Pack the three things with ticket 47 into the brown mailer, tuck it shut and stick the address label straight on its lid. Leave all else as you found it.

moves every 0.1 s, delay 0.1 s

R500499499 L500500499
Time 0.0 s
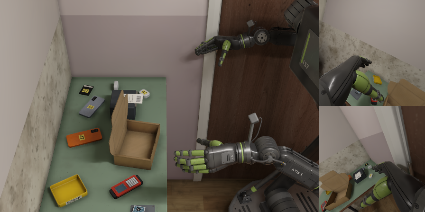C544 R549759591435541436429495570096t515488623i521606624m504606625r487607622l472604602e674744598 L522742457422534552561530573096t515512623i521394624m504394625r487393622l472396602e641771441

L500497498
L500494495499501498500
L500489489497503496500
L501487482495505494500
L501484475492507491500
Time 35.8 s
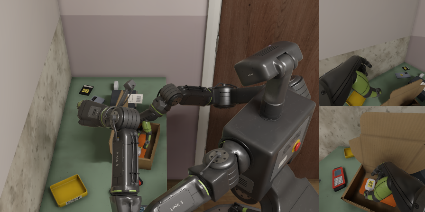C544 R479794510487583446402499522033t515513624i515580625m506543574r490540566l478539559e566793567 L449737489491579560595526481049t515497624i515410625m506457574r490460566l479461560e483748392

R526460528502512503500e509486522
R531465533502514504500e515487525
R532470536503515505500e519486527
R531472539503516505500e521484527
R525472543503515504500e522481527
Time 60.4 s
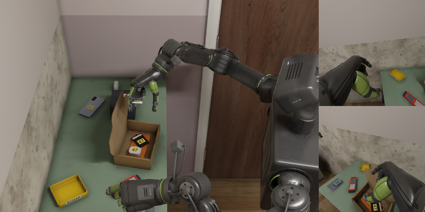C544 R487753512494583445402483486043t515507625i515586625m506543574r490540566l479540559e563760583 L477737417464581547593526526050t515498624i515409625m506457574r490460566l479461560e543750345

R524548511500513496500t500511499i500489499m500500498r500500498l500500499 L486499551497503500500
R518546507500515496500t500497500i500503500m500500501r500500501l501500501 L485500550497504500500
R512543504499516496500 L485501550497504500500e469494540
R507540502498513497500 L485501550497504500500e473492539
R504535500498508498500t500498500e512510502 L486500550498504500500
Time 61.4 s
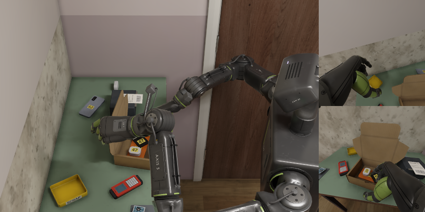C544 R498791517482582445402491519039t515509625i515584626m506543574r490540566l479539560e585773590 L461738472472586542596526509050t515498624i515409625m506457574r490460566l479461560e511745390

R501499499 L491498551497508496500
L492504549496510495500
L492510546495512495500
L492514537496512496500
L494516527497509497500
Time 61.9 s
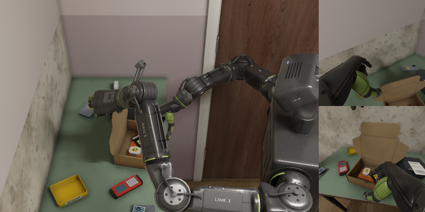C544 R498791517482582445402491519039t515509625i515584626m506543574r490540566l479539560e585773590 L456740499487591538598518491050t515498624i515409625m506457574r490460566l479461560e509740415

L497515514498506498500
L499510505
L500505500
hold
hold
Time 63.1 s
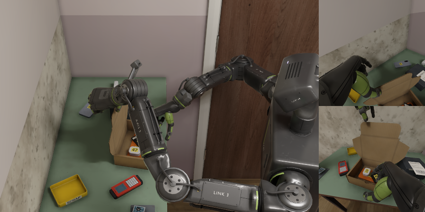C544 R497791517482582445402491519039t515509625i515584626m506543574r490540566l479539560e584773590 L454747507493593536597514481050t515498624i515409625m506457574r490460566l479461560e509742422

hold
R501502499 L501503498
R500505500 L501510498e499504496
R500508500 L500520498
R500508500 L500527499
R500507499 L500532499
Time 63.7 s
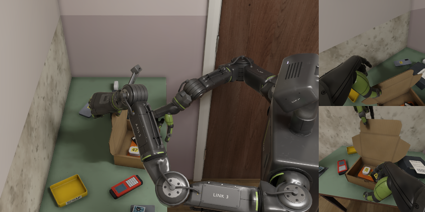C544 R497794517482582445402492519039t515509625i515584626m506543574r490540566l479539560e585774590 L454753507493593536597514481050t515498624i515409625m506457574r490460566l479461560e509744421

R500506499 L501531499t500493500i500506500
R501506499 L502523498501500503500
R501505499 L503514498502500507500t500497500i500502500
L503506498502500507500t500492500i501507500r500500499l500500499
L502501499501500505500t499499500i500502500l501500500
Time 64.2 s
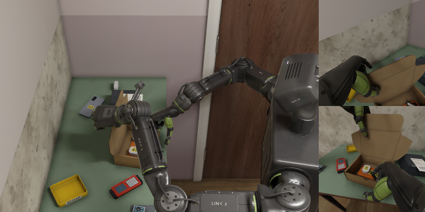C544 R497797517482582445402491519039t515509625i515584626m506543574r490540566l479539559e585775589 L454766507488592537596521481042t516492624i515414625m506457574r490460566l479461560e508754416

Rl499500500 L502499500i500501500
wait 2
Rl500499501
Lt501495500i500505500
R501502499 L501498498500500502500
R501504499 L503498498501500504500
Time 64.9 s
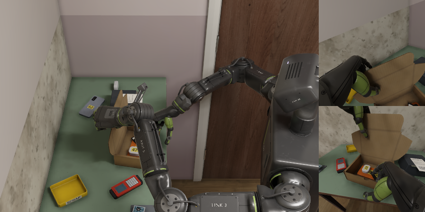C544 R497797517482582446402491519040t515509625i515584626m506543574r490540566l479539560e585776589 L454766507485591538595524481039t515490624i515417625m506457574r490460566l479461559e508756415

L505497498502500507500t500501500i500505500
R501504499 L506496498502500511500i500505500e500503490
Rl500501500 L508497498503500515500i500505500
L509498497504500517500i500505500
Rl500501501 L509500497504500518500t500493500
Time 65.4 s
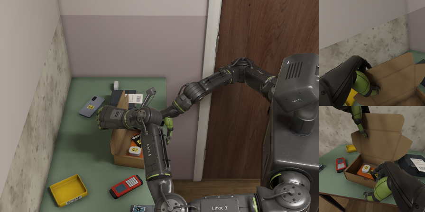C544 R497798517481582446402490519040t515509625i515584626m506543574r490540566l479539559e585776589 L456765506470586540590540482035t515491624i515425625m506456574r490460566l479461559e509758411

L508501497503500519500t500485499i501509498m500500498r500499498l500500498
L507502498503500519500t501478498i502515497m500500497r500500497l500500497
L504502498504500519500t501476497i502514496r500500497
L503502498505499519500t500484499i500504499m500501496r500500497l501500497e505518493
L502501498505499520500t499493500i499492502m500501497r500500497
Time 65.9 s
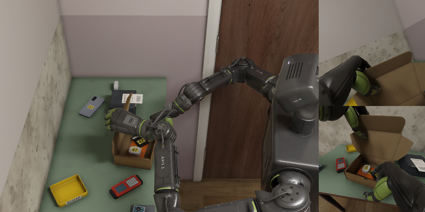C544 R497798517481582446402490519040t515509625i515584626m506543574r490540566l479539559e585776589 L460764506445569546572568485024t516486624i517441622m506454573r490460563l479461557e511767405

Rl499499501 L502500498504499521500t499497500i499489503m500501497r500499498l500499498
L502502498504499520500i499492502
L502503498505499520500m500502499l500499500
L501504498504499520500r499499501l500500501
L500504498504499517500e507516501
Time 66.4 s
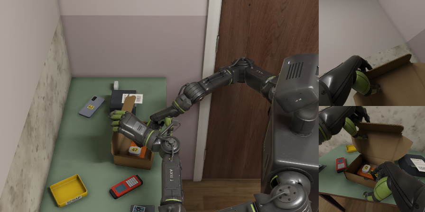C544 R497798517481582446402490519040t515509625i515584626m506543574r490540566l478539560e585776589 L462763505425543550545589490030t517487624i516431625m506453571r490459560l479460554e514777403

L500504499503499514500t498488499i500505499e505510501
Rr500500501 L499502499502499511500t498488499i500507499
L499502499502499507500t498487499i500507499m500502498r500500499l500500499
Lt499487498i501505499m500501498
Lt498500500i499489501m500502502r500500502l500500502
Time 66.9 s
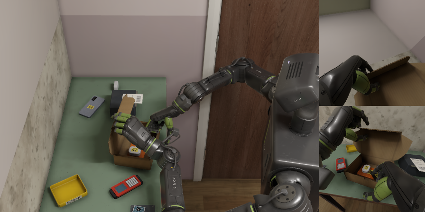C544 R497798517481582446402490519040t515509625i515584626m506543574r490540566l478539560e585775589 L463763505418524552525597494020t517480624i516437624m506454571r490459561l478460555e516782402

Rl500501501 L499500499500499500500t498503501
L501500499500499498500t497505501m500502503r500500502
Rr499500501 L503500499499500494500t499503501m500502503r500500502l500500502
Rl500500501 L506500499498500491500t500501500m500503503r500500502
L509501499498500489500m500503503r500500502
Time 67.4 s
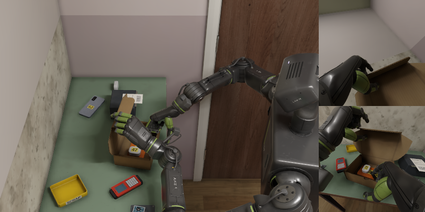C544 R497798517481582446402490519040t515509625i515584626m506543574r490540566l479539560e585775589 L463763505419528551529596494026t514481625i515426625m506455573r490459563l478460557e516782402

L511502499498500488500t501503500i500495501l501500501
L514504498498500490500m500502502r500501501
Rr500500501 L517506497499500494500t500505500i500494500e500500498
Rr501500500 L518509496499500497500t500505500i500495500l500501501
L517510496
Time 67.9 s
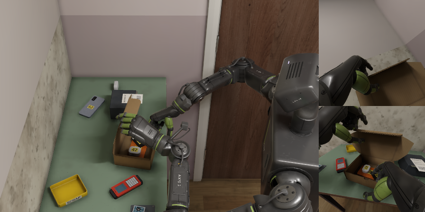C544 R497798517481582446402490519040t515509625i515584626m506543574r489540566l479539560e585775589 L471765504425543550545589491030t515484625i515421626m506458576r490460566l479460559e516781401

L516512496t500503500i500498500m500500499
L515513496
L512512497m501500498
L508509498
L504505499
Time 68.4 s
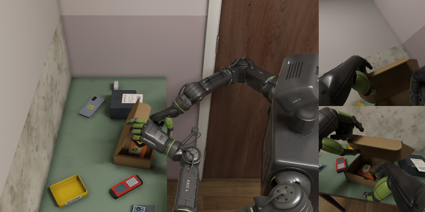C544 R497798517481582446402490519040t515509625i515584626m506543574r490540566l479539560e585776589 L479771502425544550546588490036t515489625i515418626m506457576r490460566l478461560e518785400

L501502499m500500499
hold
hold
Lm499500500
Rr499499500 L500500499t500507500i500493500
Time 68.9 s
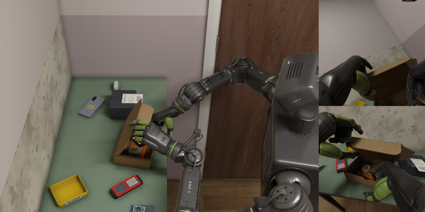C544 R497798517481582446402490519040t515509625i515584626m506543574r490540566l479539560e585775589 L480772502425544550546588490037t515489625i515418626m507457574r490460566l478461560e519786400

L504499498e499498500
L510497497e499499500
Rl500500501 L519493495e500500501
R501502498t500498500i500503500l500500501 L527490492501500500500t500500499i500501500e502503500
R501498498r500500501 L529487485502500499500t500493500i500507500m500500499r500500499l501500499e503503495
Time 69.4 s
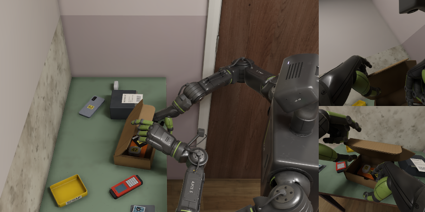C544 R497798517481582446402490519040t515509625i515584626m506543574r490540566l479539560e585776589 L485771501425544550546588490047t515496625i515411626m506456574r490460566l478461560e519786399

R502491496498501500500t500498500i500502500 L523489476503502497500t501486500i501515500m501500497r500500497l501500497e504500482
R504479491498502501500l501500500 L505498467505506493500t501479499i501521499e509496458
R506468486499503501500r500501499l500500499 L488507461508509490500t500504500i500495500m500500501r500500501l500500501e516492441
R508459480499505501500 L479510463510510488500l500500502e519488439
R510455476498506501500 L477510469509510487500e520485449
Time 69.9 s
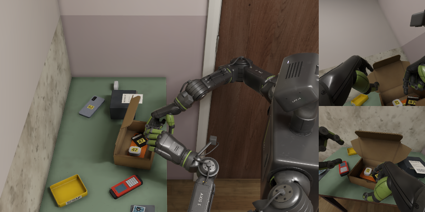C544 R498790514480581445403491522043t515507625i515587626m506543574r490540567l479539560e583774589 L491769488434547559554584493024t516480624i516427625m507457572r490460564l479461558e523785383

R511454473498507501500 L474509475508510486500e518484459
R512455472498508501500 L471508480508510486500e514484469
R513455471498508502500 L469507486508510486500e508485480
R513454472498507502500 L468505491507509486500e501485490
R513454473498507501500 L470503496506508485500
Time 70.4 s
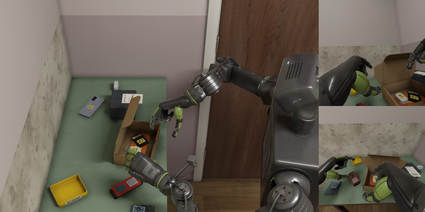C544 R504766500470578445407489536043t515507625i515587626m506543574r490541566l478539560e564768581 L477775476459550576572569493044t515493625i515413626m506456574r490460566l479461559e531777363

R514453477496506501500e464466473 L474502501505508484500
R514451484495504500500e479455486 L478500505504508484500
R514451495493501499500e499450503 L482498509503507483500e490484504
R513455513490497498500e519468521 L485497512502506483500e482467513
R511461530487493498500 L487497514502505484500e481456514
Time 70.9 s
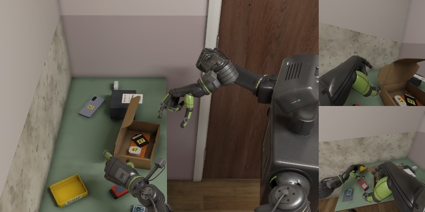C544 R510740489464573442411492544043t515507625i515587626m506543574r490541566l478539560e549747571 L464776477487551585588545487044t515493625i515413626m506456574r490460566l479461559e526767365

R507474544486489497500e539522534 L488497514502504486500e484458515
R500487550487487498500e542536531 L492498513502503488500e489470517
R491501551489488500500 L496499511501502493500
R485510549492490502500 L499498509500501497500
R479520544494493503500
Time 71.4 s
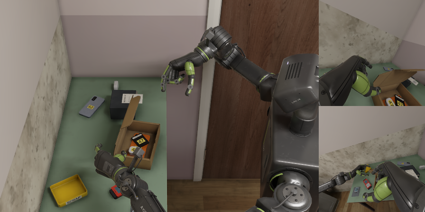C544 R512729510480559422404504528043t515507625i515587626m506543574r490541566l478539560e570757587 L459775484505548587595524482044t515493625i515413626m506456574r490460566l479461559e518750372

R475526539496495505500
R472531533498497506500 L501500499
R471533529499499506500
R471535526500500506500
R471536524501500507500
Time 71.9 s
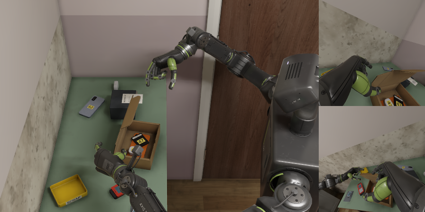C544 R499743531483551416402497519043t515507625i515587626m506543574r490541566l478539560e583771590 L459775485505549587595523481044t515493625i515413626m506456574r490460566l479461559e517749373

R470536523501500507500
R470537522501501507500
R470536521501501507500
R471534519501501507500
R475530515501501506500
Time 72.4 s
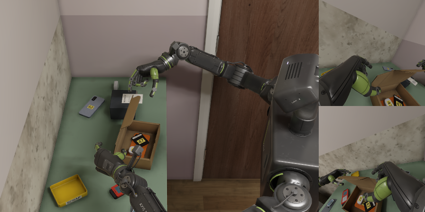C544 R482762544476550417403485518043t515507625i515587626m506543574r490541566l478539560e582782585 L459775485505549587595523481044t515493625i515413626m506456574r490460566l479461559e517749373

R480523511501501504500
R487514506500500503500
R493507501500500502500
R497503499
R500500499
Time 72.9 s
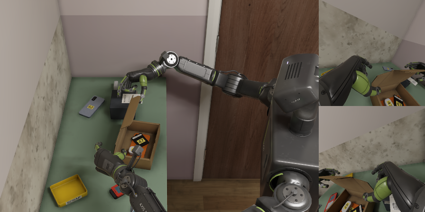C544 R472774550473548417404478519043t515507625i515587626m506543574r490541566l478539560e577788579 L459775485505549587595523481044t515493625i515413626m506456574r490460566l479461559e517749373

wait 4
L501499500
hold
L501499500
hold
hold
R499498495500500499500 L501499504500500499500
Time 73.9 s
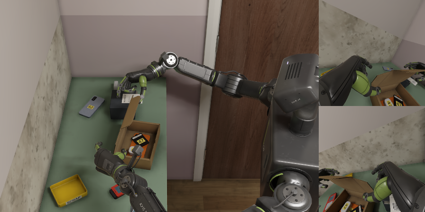C544 R471774550472548417404477519043t515507625i515587626m506543574r490541566l478539560e577788579 L459775485505549587595523481044t515493625i515413626m506456574r490460566l479461559e517749374

R497498490500500498500 L500499510500500498500
R493499483500500497500 L500499518499500496500
R490499477499501496500t500499500 L500499525499500495500
R490498475499502495500t500505500i500495500 L499499527499498495500t500494500i500505500
R492498478499505496500t500502500i500498500 L499500524500496496500t500497500i500503500
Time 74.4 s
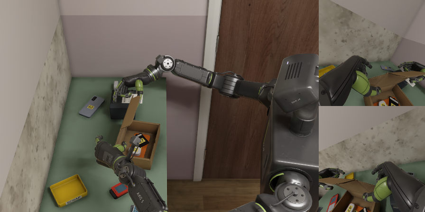C544 R468774542474549417403483520043t515507625i515587626m506543574r490541566l478539560e574788578 L459775494508549587597517481044t515493625i515413626m506456574r490460566l479461559e514747380

R495498486498510498500t500507500i500493500m500500499l501500499 L500499514501491497500t500493500i500507500m500500499
R499499495498514499500t500502500i500497500m500500501l501500500 L501499504502486499500t500497500i500503500m500500501
R503499500498516500500t500503500 L503499497502483500500t500497500i500503500m501500500
R506500500498517500500t500504500i500495500m501500500 L504499495502482500500t500490499i500510499m500500498r500499498l500499498e502526505
R507501500497518501500t501512499i501487499m500500497r500500497l500500498 L505500496503482499500t500498500i500504500m500500499r500500501l501500500e501519508
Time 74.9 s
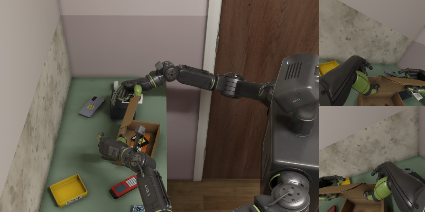C544 R466774538458547423410487541035t515512625i515580626m506543575r490541566l479539559e575789578 L458775499491547588599514503034t515487625i515420626m506456574r490460566l479461559e513759386

R507500500497518501500t501513498i501487498l501500497 L506500496503482499500t500492499i500508499m500500498r500500498l501500498
R507500500498518500500t501516497i501487497m500500497r500500497 L506501496503481500500t500498500i499498500m500500502r500501501l500500501
R506500499498519500500t500501500i499507501m500500502r500500502l500500502 L507502498503481500500i500498500r500501501l500500501
R506500499497519501500r501499503l500500502 L507501499502482500500r500501502
R506500498497519501500t500500501i499508502r501499504e496521478 L508501500502482499500i500501500e497509525
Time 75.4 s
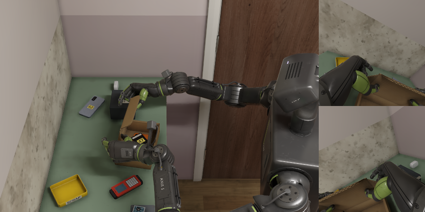C544 R468775539434543439428489569024t515518624i516571625m506543572r490542564l479539558e580797574 L460776497462543582592512537029t515485624i515424625m506457574r490459565l479461559e513768392

R506501495498519500500i500501500l500500501e492519475 L508502503502482499500t501493499i501507499m500500499r500500499l500500499e497508529
R506501492498519500500r500498502e489518471 L509502505502481500500t501492499i501508499m500500497r500500497l500500498e498508534
R505501489498518500500t500502500 L509501506502481500500t501493499i501507499l501500497e499507537
R505501488498518500500 L509501507502482499500t500500501i499496501m500500501r500501501l501500501e500506538
R505500488498516500500 L510501509502485499500e501504534
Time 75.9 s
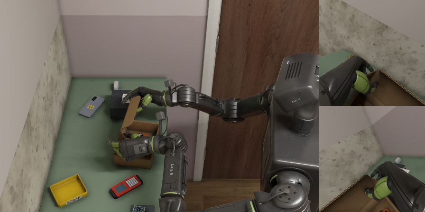C544 R470776537417540462455492589025t515519625i515575625m506544574r490540567l479539560e576807560 L463776498437540567575509565019t514478623i516432624m506456572r490459564l479461557e512773406

R505500487498512500500 L509501509501488500500t501504501m500500503r500501502l500500502
R504499489499508500500m500499500r500500499 L507500507501491500500t501502500
R502500491500505500500r500501499 L505501505500495500500t501501500m500501502
Rm500498499
Rt502500500 Lt500499500
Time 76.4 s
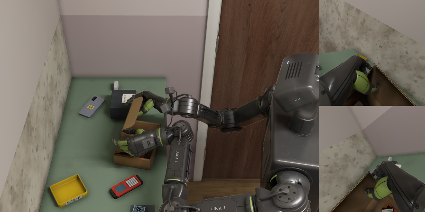C544 R472776534411538476472494596025t514520624i515575625m506545576r490540567l479539560e572811550 L466777500427538556563507578026t515481625i515426626m506456576r490460566l479461559e513775419

Rt502499500m500498498 L501500502m500501499
hold
Lm500502499
Rt503499500m500498498 Lm500502499
Lm500502498
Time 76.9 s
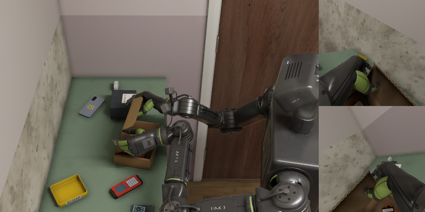C544 R472776534411538476472494596025t514520624i515575625m506544575r490540567l479539560e572811549 L466777500427538556563507578025t515481625i515426626m506456576r490460566l479461559e513775420

hold
Rt501500500
hold
R500500496 L502500502
R501500496501497500500 L503501501499503500500
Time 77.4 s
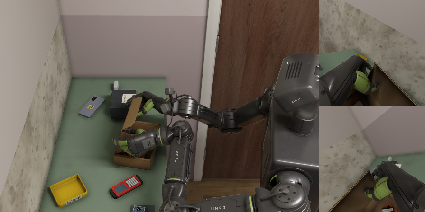C544 R472776534411538476472494596025t516519624i515575625m506543574r490540567l479539560e572811549 L466777500426538556563507578025t515481625i515426626m506457575r490460566l479461559e513775420

R503501495502493501500 L504501501499507501500
R505501495502490502500t499500500m500500499 L505501501498511502500
R507503494503487503500 L507503500498514504500
R508504494505485504500 L509504499498515506500m499500499e504511474
R511507495505488508500 L510506498499513510500e509521477
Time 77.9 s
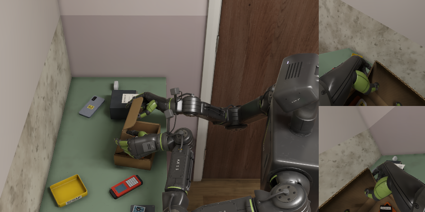C544 R475777532414536464457489590025t515519624i515575625m506543573r490540567l479539560e578812554 L469778501435537567575511566024t515481625i515426626m506457574r490460566l479461559e513776413

R513509496504492513500 L512509497501508514500e513527483
R513512496504495515500 L513512496502505516500e515529488
R513513497504497515500m500500501 L513513496502503516500e516528489
R511515498504497513500i500499500 L511515496501504513500m500500501e514521490
R509516499504496510500 L509516497500505511500e513517489
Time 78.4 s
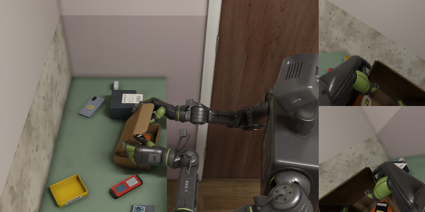C544 R481782530413519455451470582026t515519624i515576625m506543573r490540567l479539560e596816557 L475783500437520575577530556025t515481625i515424626m505457573r490460566l479461559e520789404

R507514499504496507500i499498500m500500501 L507514497500504508500i499502500m501499501e511514491
R504510499503497504500i499497500 L504511498500503505500i499503499e509512494
R501506499501498502500m500500502 L502507499m501499501e506507497
R500503499 Li499504499e503503499
L499502500500500500500m500500501
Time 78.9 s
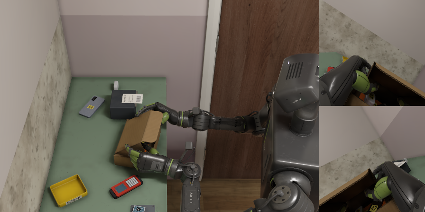C544 R484787530414513451450461577026t515519624i515575626m506543574r490540567l479539560e605819554 L478788499440513579577539551026t515481625i515424625m506456574r490460566l479461559e525795399

Ri500497499 Li500504500
Rt500498500i500499499 Li500504500m500501501
R499500499500500498500t500489500i499510499 Li500504500
R500499500500500497500t500489500i499512500 Li500504500m500501501
R501497502500498494500i499512500
